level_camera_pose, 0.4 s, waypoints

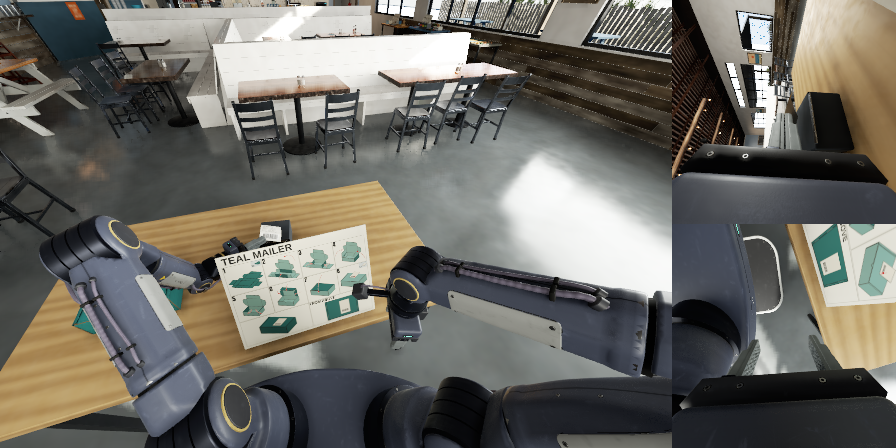R 132 532 190, 1 100 0, 4 0 100, 70. L -263 611 509, 66 10 74, -7 99 -8, 0. Base. Head 0 46. Camera 744, 0 72 69, 100 0 0
R533633297501600500504500600070 L434653377566510574493599492000 B500500500 E500500

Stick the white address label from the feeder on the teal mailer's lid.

L435637376566510574493599492000
